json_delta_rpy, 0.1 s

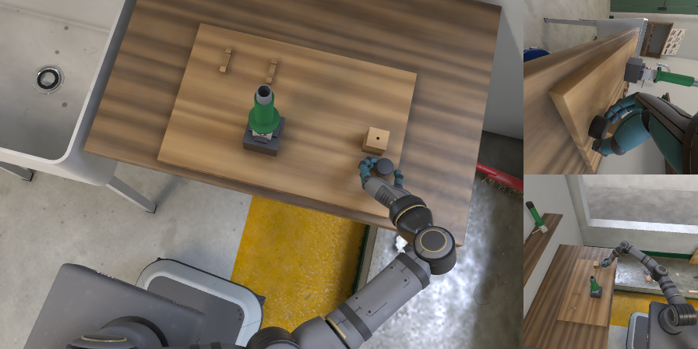R 557 -327 41, 78 -4 -62, 5 100 0, 39, tips 13 12 105, 20 64 106, 6 63 105. Base. Camera 259 -181 961, 22 8 -97, 35 -94 0

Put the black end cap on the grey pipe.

{"arm": {"position": {"x": -0.4, "y": 0.0, "z": -0.1}, "grip": 0.37, "thumb": {"thumb_x": 0.0, "thumb_y": 1.8, "thumb_z": 0.0}, "index": {"index_x": 0.0, "index_y": -1.7, "index_z": 0.0}, "middle": {"middle_x": 0.0, "middle_y": -1.5, "middle_z": 0.0}}}
